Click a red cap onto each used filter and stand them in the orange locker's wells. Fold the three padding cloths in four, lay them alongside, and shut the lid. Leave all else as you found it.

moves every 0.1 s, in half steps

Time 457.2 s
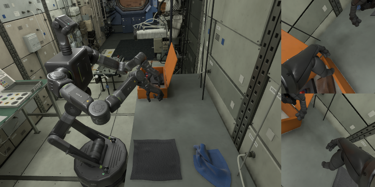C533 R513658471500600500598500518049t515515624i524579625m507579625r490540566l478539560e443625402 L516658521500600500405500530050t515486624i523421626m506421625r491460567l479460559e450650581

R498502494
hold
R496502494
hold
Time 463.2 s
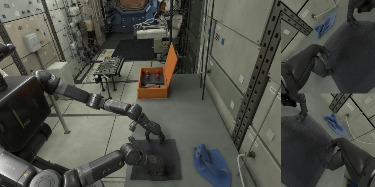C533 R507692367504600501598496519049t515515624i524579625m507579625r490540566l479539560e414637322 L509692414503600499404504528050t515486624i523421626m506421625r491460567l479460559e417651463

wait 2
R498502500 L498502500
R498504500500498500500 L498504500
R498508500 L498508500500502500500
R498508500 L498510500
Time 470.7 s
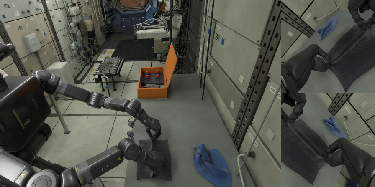C533 R506683367503600500598497520002t513532625i525548625m504551626r490543556l478542551e414633320 L508683414503600500404503528001t514465625i522450626m508449625r490457556l478458551e418649464

R488440499498502504500 L490442503500502504500
R484440499 L488440503
R480442499500502504500 L484442503502502504500
R472446498500502504500e500472478 L474448506
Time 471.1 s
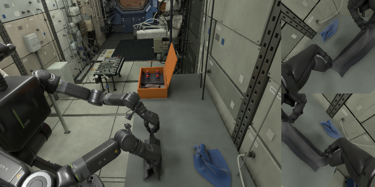C533 R503671367501600500598499518002t513532625i525548625m504551626r490543556l478542551e415629317 L505671414501600500404501529001t514465625i522450626m508449625r490457556l478458551e420646466

R462452499e496474472 L464452507500502504500
R452464499 L452464505
R444474500 L446472506
R440482500 L442482506
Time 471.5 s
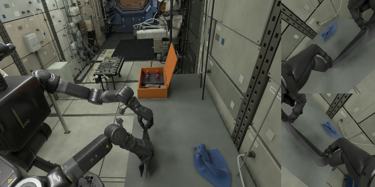C533 R494664367500600500598500518002t513533625i526548625m504551626r490543556l478542551e413626310 L496664415500600500405500530001t514465625i522450626m508449625r490457556l478458551e419647470

R438486502 L440486506
R438490502 L438492506
R438494502 L438496508
R436500502 L438500506
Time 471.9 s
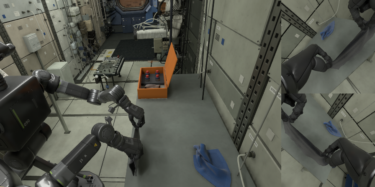C533 R482662368500600500598500518002t513533625i526548625m504551626r490543556l478542551e409627304 L484662415500600500405500530001t514465625i522450626m508449625r490457556l478458551e415651475

R436504502 L438504506e482514527
R438506500 L438506506
R436508502e482500475 L436508506
R438510502e482498475 L438510506
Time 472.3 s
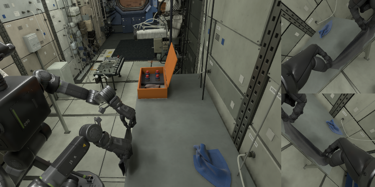C533 R470663369500600500598500518002t513533625i526548625m504551626r490543556l478542551e404629299 L473663416500600500405500530001t514465625i522450626m508449625r490457556l478458551e411654479

R438512502 L438512506
R440518502 L440518506
R442526502 L444526506
R450534502 L452536505
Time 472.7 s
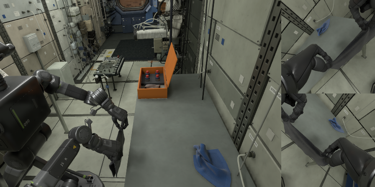C533 R459667370500600500598500518002t513533625i526549625m504551626r490543556l478542551e401630295 L462667417500600500405500530001t514465625i522450626m508449625r490457556l478458551e406659483

R462538501 L462538505
R474534500 L474534504
R480528499 L482526503
R488518499 L488518503
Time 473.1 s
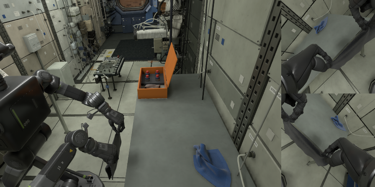C533 R454672370500600500598500518002t513533625i526549625m504551626r490543556l478542551e398634293 L457672417500600500405500530001t514465625i522450626m508449625r490457556l478458551e401662485

hold
hold
hold
hold
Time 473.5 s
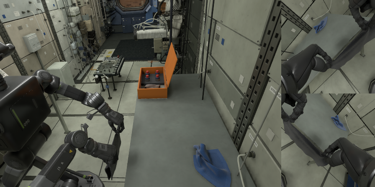C533 R454673370500600500598500518002t513533625i526549625m504551626r490543556l478542551e397634293 L456673417499600500405500530001t514465625i522450626m508449625r490457556l478458551e400663486

hold
hold
hold
hold
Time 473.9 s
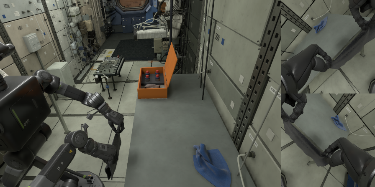C533 R454673370500600500598500518002t513533625i526549625m504551626r490543556l478542551e397634293 L456673417499600500405500530001t514465625i522450626m508449625r490457556l478458551e400663486

hold
hold
hold
hold
hold
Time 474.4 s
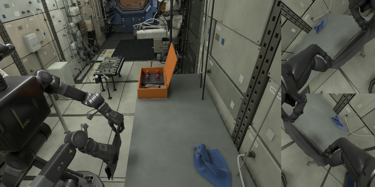C533 R454673370500600500598500518002t513533625i526549625m504551626r490543556l478542551e397634293 L456673417499600500405500530001t514465625i522450626m508449625r490457556l478458551e400663486

hold
R500508498 L500508502
R500516498 L500516502
R500526500 L502526502
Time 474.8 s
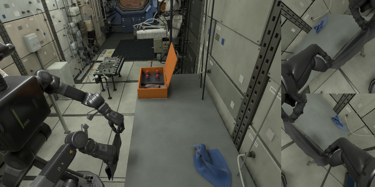C533 R454674370500600500598500518002t513533625i526549625m504551626r490543556l478542551e397635293 L457674417499600500405499530001t514465625i522450626m508449625r490457556l478458551e399663486

R502532500 L504532502
R508538499 L508538503502500498500
R514540497 L514540503
R522534496500500504500 L524534502500500502500
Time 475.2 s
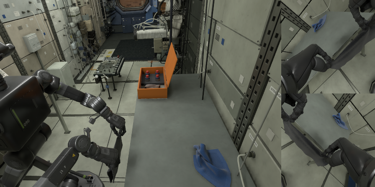C533 R455680370500600500598500518002t513533625i526549625m505551626r490543556l478542551e396638294 L458681417500600500405500530001t514465625i522450626m508449625r490457556l478458551e397665486

R532528496500500506500 L532526500500500504500
R540522495500500506500 L540520499500500506500
R542520495499500508500e519490515 L542518499501500508500
R542514495498500506500 L542514501501500508500
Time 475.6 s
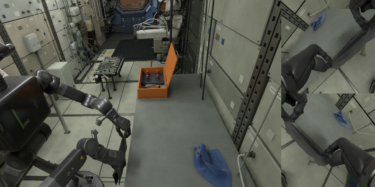C533 R462684369495600500598505518002t513533625i526549625m505551626r490543556l478542551e399638297 L465684417495600501405496530001t514465625i522450626m508449625r490457556l478458551e400664483

R542510495500500506500 L542512501500500506500
R542506495500500506500 L544506501500500504500
R544506495500500506500 L544506501500500504500
R544506495500500506500 L544506499500500506500
